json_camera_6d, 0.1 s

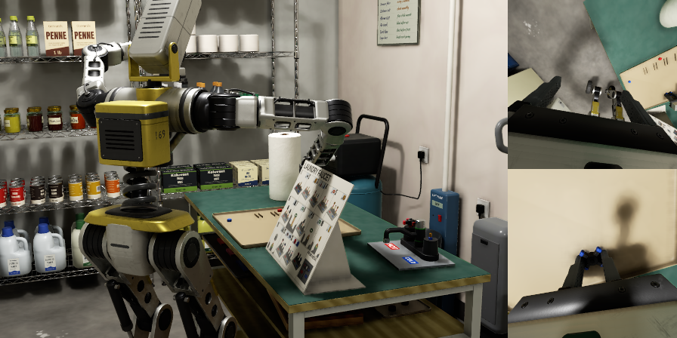R 190 193 1931, 2 98 20, 99 -5 14, 31. L -308 -252 2220, 2 98 19, 91 6 -41, 110. Base. Camera 581, -2 -98 -19
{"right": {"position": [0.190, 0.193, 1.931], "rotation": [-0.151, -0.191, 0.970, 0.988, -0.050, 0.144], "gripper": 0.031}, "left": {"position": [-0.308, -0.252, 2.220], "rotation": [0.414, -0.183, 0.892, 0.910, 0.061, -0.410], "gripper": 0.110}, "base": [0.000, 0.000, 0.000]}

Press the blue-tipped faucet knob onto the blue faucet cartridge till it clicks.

{"right": {"position": [0.194, 0.174, 1.926], "rotation": [-0.147, -0.189, 0.971, 0.989, -0.047, 0.140], "gripper": 0.000}, "left": {"position": [-0.308, -0.252, 2.220], "rotation": [0.414, -0.183, 0.892, 0.910, 0.061, -0.410], "gripper": 0.110}, "base": [0.000, 0.000, 0.000]}
